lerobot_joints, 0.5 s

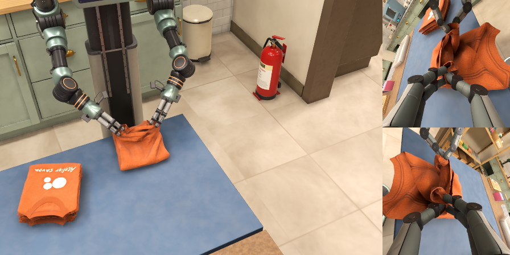R joints -33 -4 107 54 -51 -46, 335 -69 81, 51 64 -58, 75 0 66, 0, tips 0 -10 145, 12 2 147, -12 4 146. L joints -33 -5 107 54 -51 -46, 333 67 82, 51 -64 -58, -75 0 -66, 0, tips 0 7 145, 12 -6 148, -12 -6 147. Torso joints 869. Base. Camera 1493 -191 1162, -69 24 -68, 32 95 1
{"right_j1.pos": -32.9, "right_j2.pos": -4.1, "right_j3.pos": 106.6, "right_j4.pos": 54.0, "right_j5.pos": -50.6, "right_j6.pos": -45.9, "right_grip.pos": 0, "right_thumb_x.pos": 0.0, "right_thumb_y.pos": -9.7, "right_thumb_z.pos": 145.5, "right_index_x.pos": 11.5, "right_index_y.pos": 1.8, "right_index_z.pos": 146.8, "right_middle_x.pos": -11.5, "right_middle_y.pos": 4.4, "right_middle_z.pos": 146.4, "left_j1.pos": -33.2, "left_j2.pos": -4.6, "left_j3.pos": 106.9, "left_j4.pos": 53.6, "left_j5.pos": -50.8, "left_j6.pos": -46.2, "left_grip.pos": 0, "left_thumb_x.pos": 0.0, "left_thumb_y.pos": 7.2, "left_thumb_z.pos": 145.2, "left_index_x.pos": 11.5, "left_index_y.pos": -6.4, "left_index_z.pos": 147.6, "left_middle_x.pos": -11.5, "left_middle_y.pos": -5.5, "left_middle_z.pos": 147.1, "t1.pos": 868.5, "forward.pos": 0.0, "left.pos": 0.0, "turn_left.pos": 0.0}

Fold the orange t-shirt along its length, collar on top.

{"right_j1.pos": -36.4, "right_j2.pos": -4.3, "right_j3.pos": 101.0, "right_j4.pos": 64.7, "right_j5.pos": -43.0, "right_j6.pos": -62.1, "right_grip.pos": 0, "right_thumb_x.pos": 0.0, "right_thumb_y.pos": 4.5, "right_thumb_z.pos": 138.3, "right_index_x.pos": 11.5, "right_index_y.pos": -10.6, "right_index_z.pos": 140.8, "right_middle_x.pos": -11.5, "right_middle_y.pos": -6.3, "right_middle_z.pos": 141.3, "left_j1.pos": -36.6, "left_j2.pos": -4.7, "left_j3.pos": 101.2, "left_j4.pos": 64.3, "left_j5.pos": -43.4, "left_j6.pos": -62.6, "left_grip.pos": 0, "left_thumb_x.pos": 0.0, "left_thumb_y.pos": -7.1, "left_thumb_z.pos": 138.6, "left_index_x.pos": 11.5, "left_index_y.pos": 7.3, "left_index_z.pos": 141.7, "left_middle_x.pos": -11.5, "left_middle_y.pos": 6.3, "left_middle_z.pos": 141.3, "t1.pos": 868.5, "forward.pos": 0.0, "left.pos": 0.0, "turn_left.pos": 0.0}
